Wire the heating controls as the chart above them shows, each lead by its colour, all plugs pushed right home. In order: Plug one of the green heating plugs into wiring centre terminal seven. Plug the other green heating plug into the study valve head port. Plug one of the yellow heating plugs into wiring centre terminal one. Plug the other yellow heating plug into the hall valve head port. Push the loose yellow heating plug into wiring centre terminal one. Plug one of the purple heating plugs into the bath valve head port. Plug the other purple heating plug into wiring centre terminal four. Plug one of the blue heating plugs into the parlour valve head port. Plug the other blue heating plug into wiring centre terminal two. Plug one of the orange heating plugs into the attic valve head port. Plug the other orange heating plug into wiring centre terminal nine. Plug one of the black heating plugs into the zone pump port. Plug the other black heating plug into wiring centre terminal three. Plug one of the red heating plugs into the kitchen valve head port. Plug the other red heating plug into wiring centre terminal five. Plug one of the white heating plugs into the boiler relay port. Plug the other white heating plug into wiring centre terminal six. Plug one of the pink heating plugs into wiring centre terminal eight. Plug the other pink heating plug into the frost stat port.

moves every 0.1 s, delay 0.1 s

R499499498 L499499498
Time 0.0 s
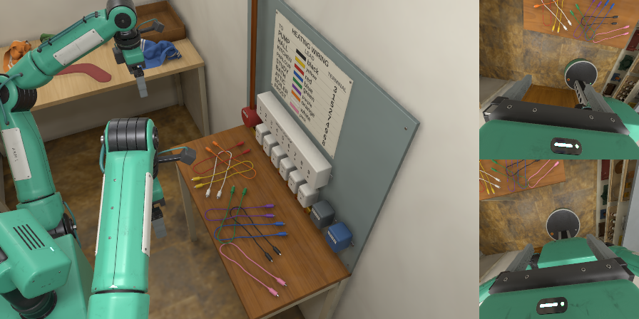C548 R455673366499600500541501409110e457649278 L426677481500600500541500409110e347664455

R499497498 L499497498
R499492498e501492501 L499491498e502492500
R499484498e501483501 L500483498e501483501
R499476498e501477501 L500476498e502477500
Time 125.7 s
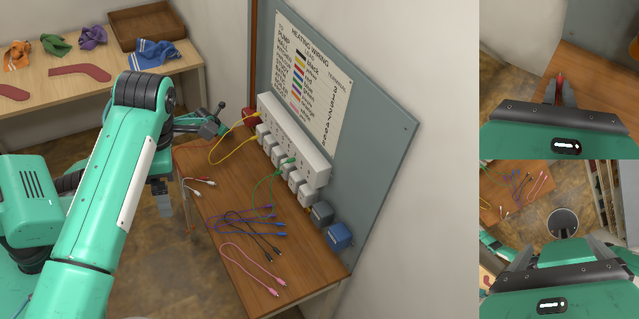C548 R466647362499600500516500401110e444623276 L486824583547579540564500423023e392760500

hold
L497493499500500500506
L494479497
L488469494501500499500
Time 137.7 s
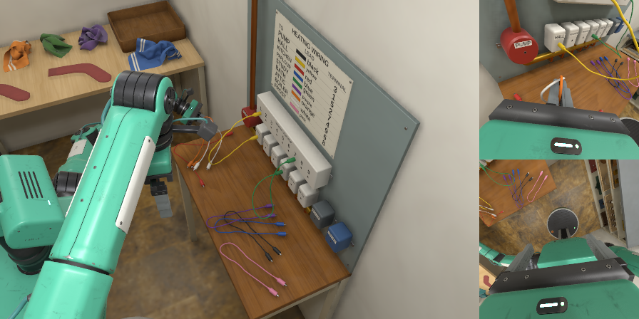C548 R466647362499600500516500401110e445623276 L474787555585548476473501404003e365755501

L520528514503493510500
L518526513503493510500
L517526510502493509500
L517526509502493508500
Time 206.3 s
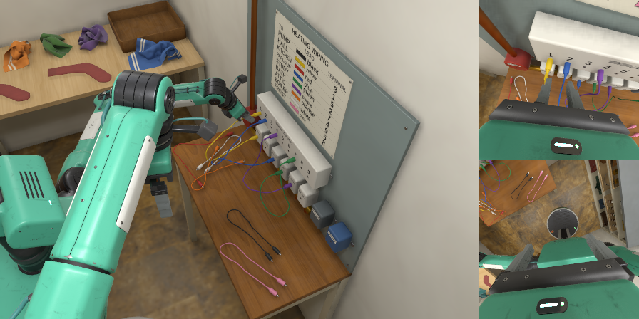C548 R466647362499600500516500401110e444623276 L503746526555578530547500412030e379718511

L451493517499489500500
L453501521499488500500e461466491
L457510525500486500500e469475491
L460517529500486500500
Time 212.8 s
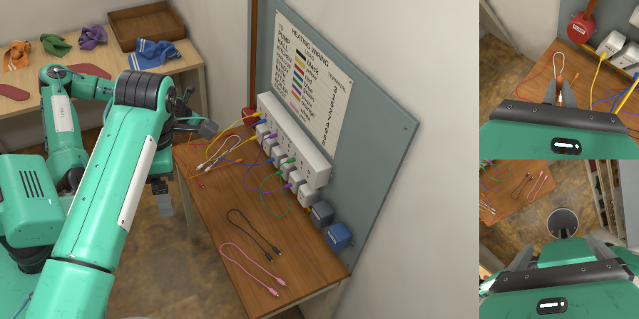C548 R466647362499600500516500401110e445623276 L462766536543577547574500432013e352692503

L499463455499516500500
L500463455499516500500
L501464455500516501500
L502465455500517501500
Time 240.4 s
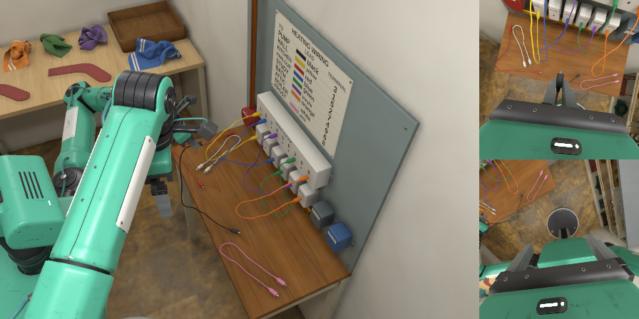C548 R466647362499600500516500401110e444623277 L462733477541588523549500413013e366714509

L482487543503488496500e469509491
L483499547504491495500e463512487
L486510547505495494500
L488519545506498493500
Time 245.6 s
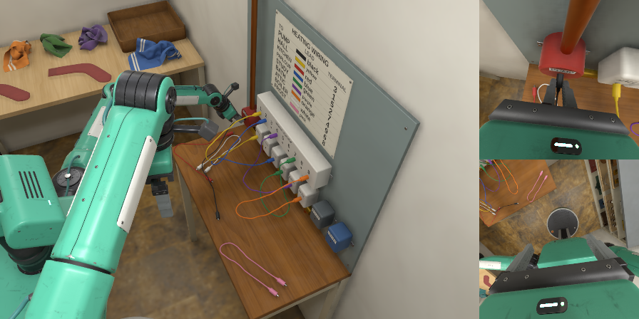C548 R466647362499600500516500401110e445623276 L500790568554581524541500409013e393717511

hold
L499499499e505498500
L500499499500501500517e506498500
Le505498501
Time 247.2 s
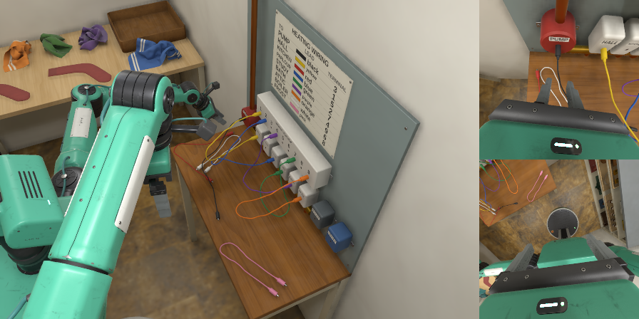C548 R466647362499600500516500401110e444623276 L476782557558580514522501403030e363717509

L457490473500519498500e453511485
L460494468500519498500e460512485
L464498465499520499500e466511485
L472501461499520500500
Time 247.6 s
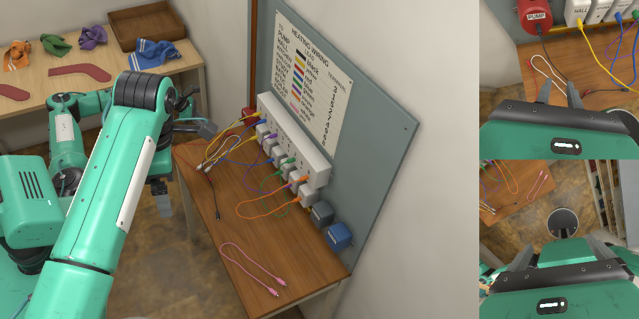C548 R466647362499600500516500401110e445623276 L460779545562578498496501400030e345722502

L478505458499520500500
L482508456500520500500
L483509455500520500500
L484510455499520500500
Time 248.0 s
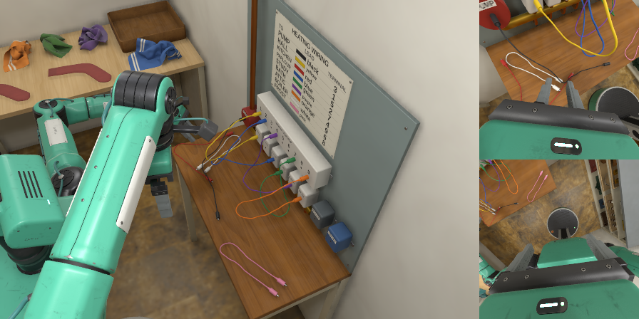C548 R466647362499600500516500401110e445622276 L452783527559579482468501405030e337724498

L485510454499519500500e491506494
L489512454500519500500e494505496
L496515454500519500500e503505501
L504520455500519500500
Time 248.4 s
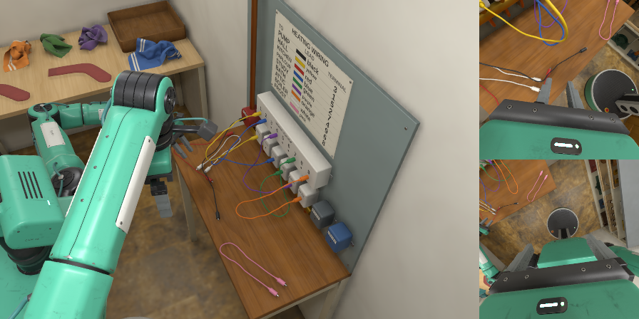C548 R466647362499600500516500401110e445623276 L448788509552579466444501417030e334726496

L511522455500518500500
L518524457500516501500
L523526460500515501500
L525526463500514500500e548485522
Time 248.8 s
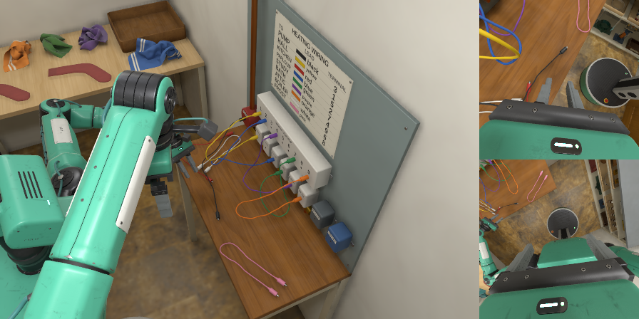C548 R466647362499600500516500401110e445623276 L454797493543579456427501431030e342724500

L525526465500513500500e554482521
L527527468500511500500e559485519
L529527473500509500500
L528525480500507500500
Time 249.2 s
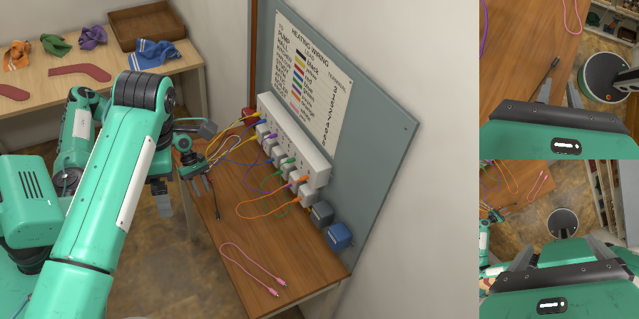C548 R466647362499600500516500401110e445623276 L467811478533579448415500447030e370718510

L524520487500505499500
L514512492
L504503497
hold
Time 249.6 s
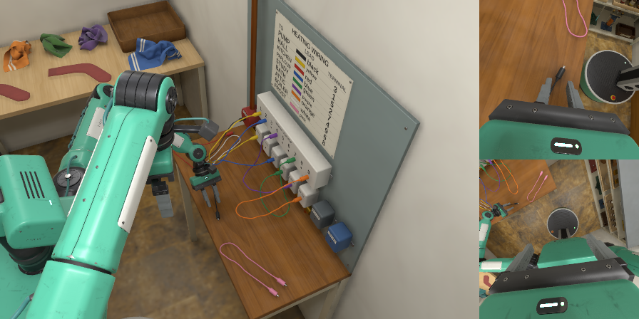C548 R466647362499600500516500401110e444623276 L474817475531579447413501450030e382718511

hold
hold
hold
L500499499
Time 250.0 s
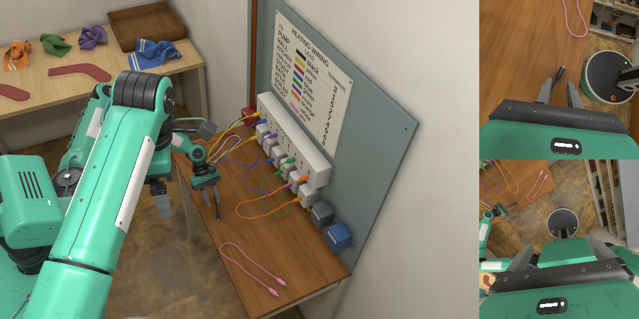C548 R466647362499600500516500401110e444623276 L474817475531579447413501450030e382718511

hold
L500500497500500500507
L504505491500501500500e510504499
L507510485500503500500e518506500
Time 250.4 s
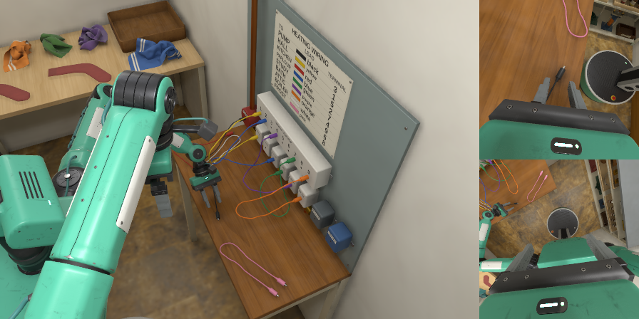C548 R466647362499600500516500401110e444623276 L474817474531579447413501450037e383718511

L508514484
L506514488
L502514492
L500511495501501500500
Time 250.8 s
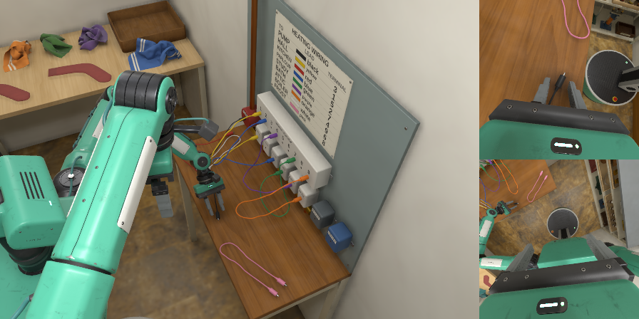C548 R466647362499600500516500401110e444623277 L477824468530579446412501453037e391721511

L500506498
L500501499500500500462
hold
hold
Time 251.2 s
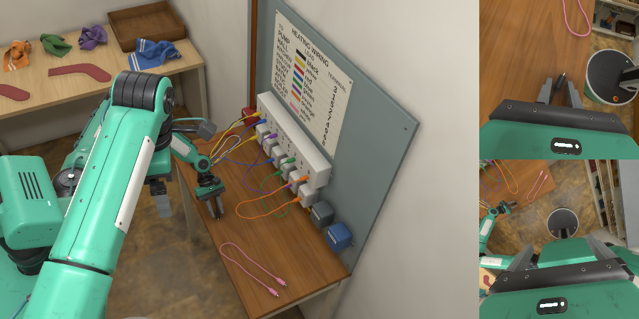C548 R466647362499600500516500401110e444623277 L477825468530579446412501453014e392721511

hold
hold
hold
L497485502
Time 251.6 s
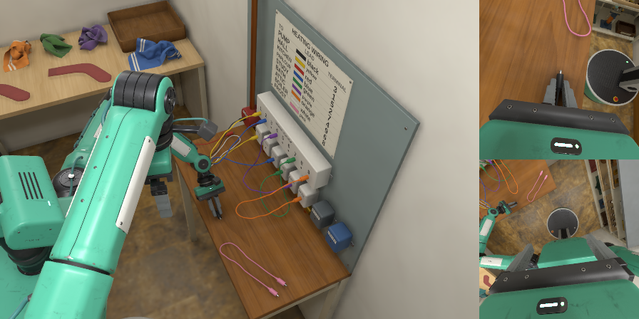C548 R466647362499600500516500401110e444623277 L477825468529579446412501453014e392721511

L493470507501499500500
L487459515500496500500
L481457522500494500500
L477459528500492500500
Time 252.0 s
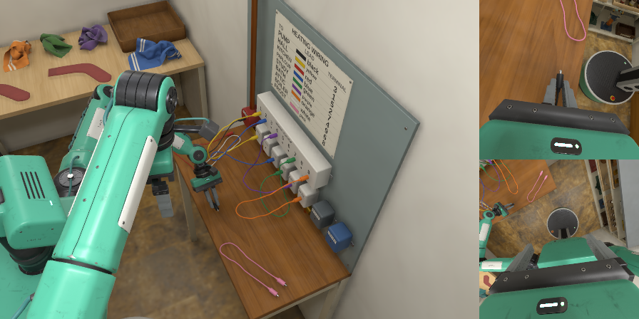C548 R466647362499600500516500401110e444623277 L474814473531579447414501450014e383719511

L475462531500490500500
L474463533499489500500
L475463532499489500500
L477460531500488500500
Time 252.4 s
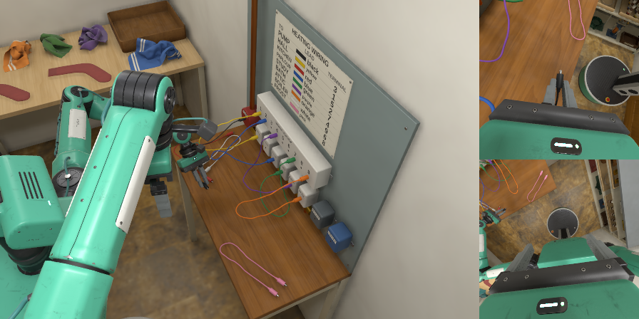C548 R466647362499600500516500401110e444623276 L462796489540579453423501436014e355717506

L480457528500487500500
L484453524500485500500
L489451520500483500500
L493449517500482500500
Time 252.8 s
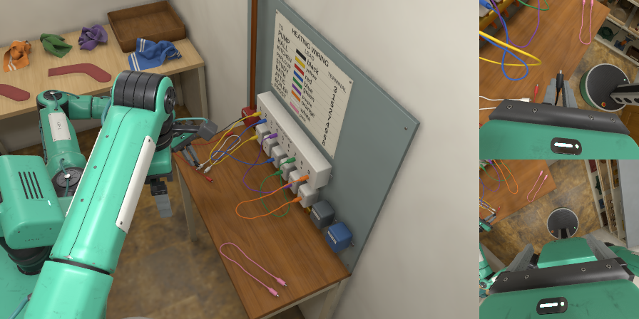C548 R466647362499600500516500401110e445623276 L456780498548579461436501423014e343716501

L497449515500482500500
L502452512500481500500e489499494
L508456509500481500500
L517465505500481499500
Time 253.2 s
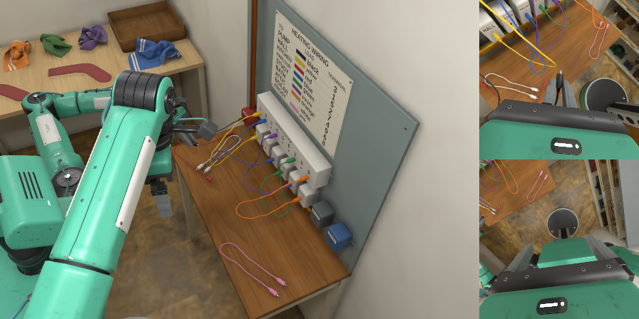C548 R466647362499600500516500401110e445623277 L456757505557579477462500407014e334714497

L525473503500480499500
L532481500500480500500
L538485497500480500500
L540489496500480499500
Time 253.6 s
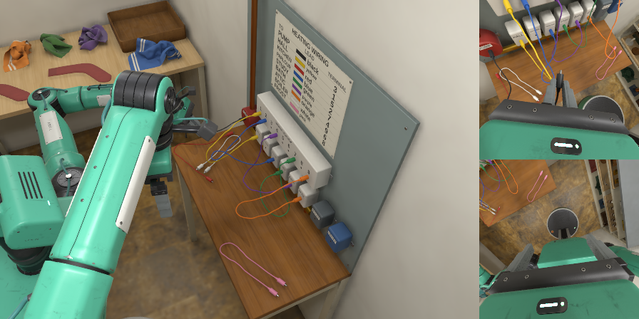C548 R466647362499600500516500401110e445623277 L467749506561579491486500401014e340712500

L541491496500480499500
L541495497500480500500
L542500498501480500500
L544507499501480499500
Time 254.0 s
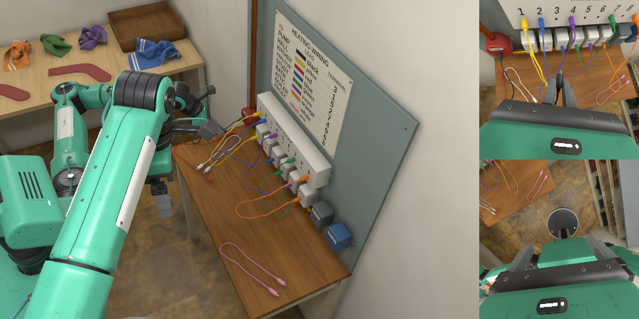C548 R466647362499600500516500401110e445623277 L484747505561579509514500401014e356712507

L546513501500481499500
L547515504500484500500
L545514508500488500500
L540511511e543505501
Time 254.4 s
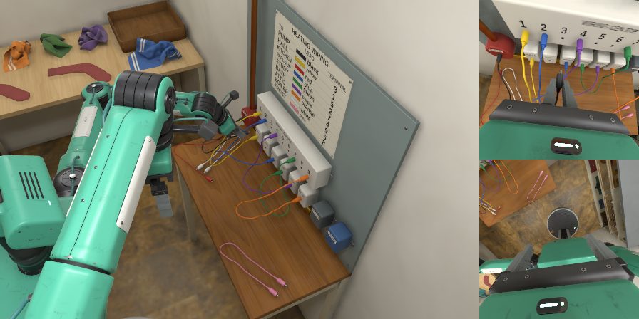C548 R466647362499600500516500401110e444623276 L507753507557579524540500408013e384716511

L532507512e534502500
L518502507
L505500502
hold
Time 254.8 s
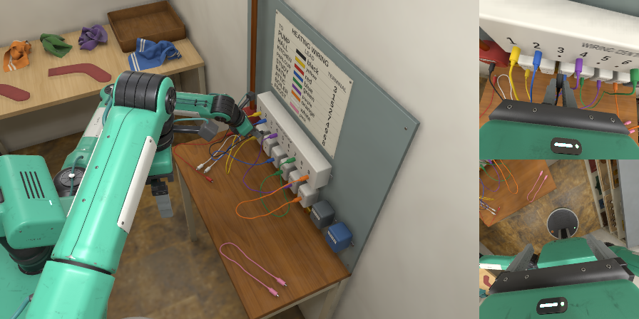C548 R466647362499600500516500401110e444623276 L516755511557578525541499409013e393717511

hold
hold
hold
hold
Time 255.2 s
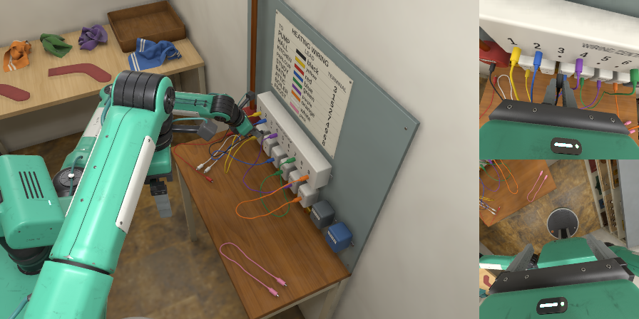C548 R466647362499600500516500401110e444623276 L516755511557578525541499409013e393717511

hold
L503497503500499502500
L508496508499499504500
L511497508498500504500
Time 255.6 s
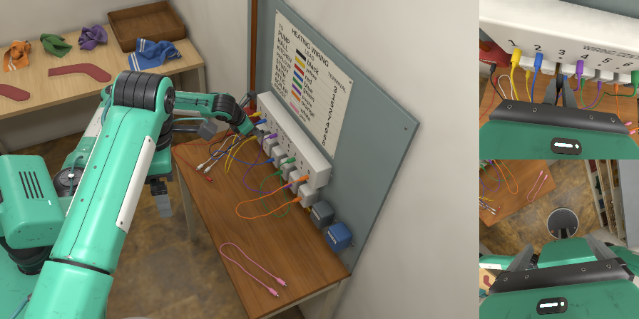C548 R466647362499600500516500401110e444623276 L517755512554580525542500409013e396717511

L510497507499500503500
L508497505
L507497504
L507498503
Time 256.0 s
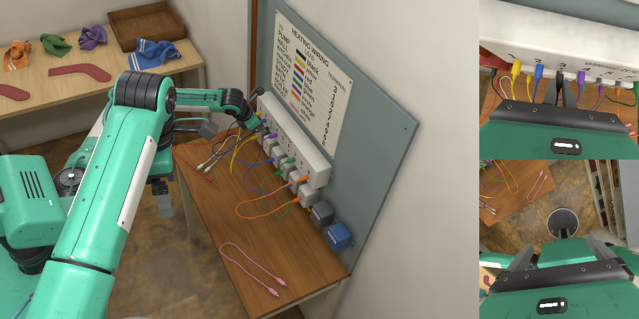C548 R466647362499600500516500401110e444623276 L522755515552582524542500409014e401717510

L507499502
L508499503
L509499504
L508500504502500496500
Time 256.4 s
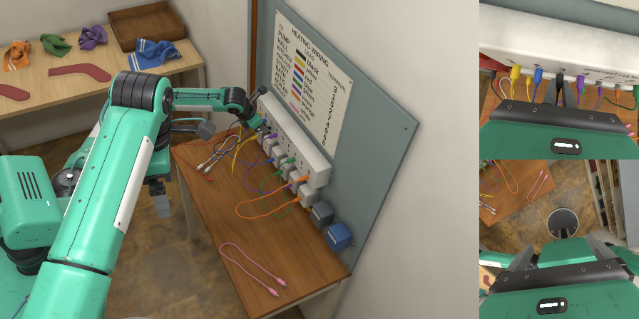C548 R465647361499600500516501401110e444623276 L523755516551583523542500409013e403718510

L506502503503500494500
hold
hold
L505500502501499498500
